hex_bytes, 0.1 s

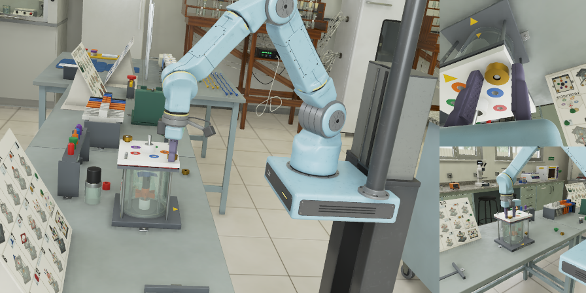R -73 436 1280, 0 100 -1, -2 -1 -100, 38. Base. Camera 1421, 4 29 96, 99 -12 0

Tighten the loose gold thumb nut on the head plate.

82F7F08018027FB54C78F800800800
